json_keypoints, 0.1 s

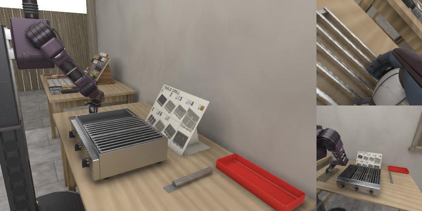R 350 198 -11, -1 0 -100, -4 100 0, 47, tips 12 12 105, 18 71 105, 3 71 105, -10 71 102, -23 67 92. Base. Camera 3 -1243 537, 49 81 -31, 86 -51 3
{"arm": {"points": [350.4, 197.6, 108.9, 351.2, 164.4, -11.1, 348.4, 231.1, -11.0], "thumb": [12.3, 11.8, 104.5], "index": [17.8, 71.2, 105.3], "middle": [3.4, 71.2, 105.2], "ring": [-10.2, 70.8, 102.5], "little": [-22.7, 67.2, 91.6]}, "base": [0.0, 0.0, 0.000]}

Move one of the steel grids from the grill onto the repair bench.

{"arm": {"points": [350.1, 197.6, 108.6, 350.7, 171.3, -11.4, 348.5, 223.9, -11.4], "thumb": [12.3, 22.8, 103.5], "index": [17.8, 65.2, 105.3], "middle": [3.4, 68.2, 105.2], "ring": [-10.2, 68.8, 102.4], "little": [-22.7, 67.0, 91.7]}}
